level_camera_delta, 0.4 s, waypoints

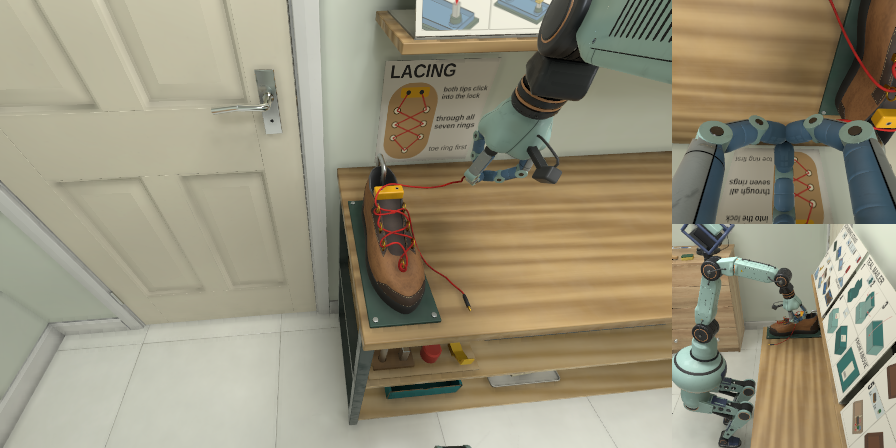R 252 314 422, -3 97 26, -92 -13 37, 3, tips 0 -5 135, 7 5 135, -13 7 133. Base. Head -5 46. Camera 1305, 0 72 70, 100 0 0

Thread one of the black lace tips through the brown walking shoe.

R502500498499502500497t500507495i491494493m508495495 B501500500 E499500
